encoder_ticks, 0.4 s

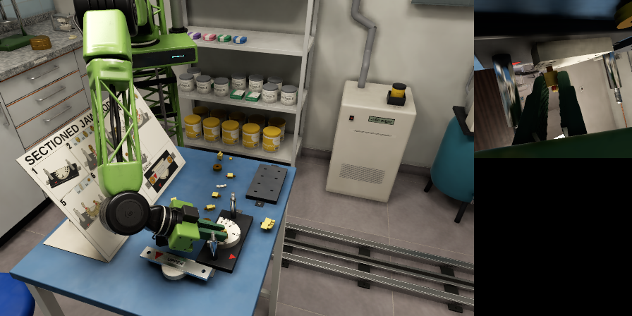R joints 9 73 68 67 69 43, 1067 54 906, 7 86 -50, -100 9 1, 14. Torso joints 816. Base. Camera 1601 -105 1513, -77 28 -57, 34 94 -1
2149,2878,2818,2812,2838,2540,14,816,0,0,2048

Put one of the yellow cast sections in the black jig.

2148,2882,2818,2813,2836,2539,0,816,0,0,2048
